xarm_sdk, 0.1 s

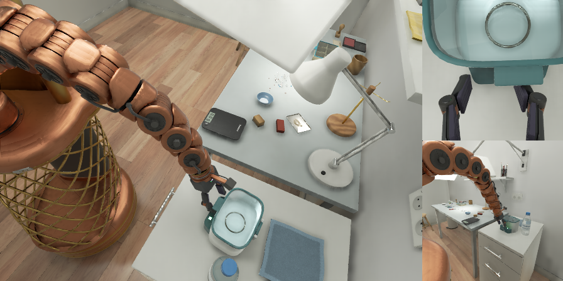R 279 690 69, 26 38 -89, 82 -57 0, 58. Camera 557 592 764, -59 11 -80, 7 99 9
arm.set_servo_cartesian([278.9, 689.6, 68.6, 179.9, -27.6, 55.4])
arm.set_gripper_position(513)

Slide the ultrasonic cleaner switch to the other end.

arm.set_servo_cartesian([280.4, 693.3, 61.5, 179.9, -27.8, 55.5])
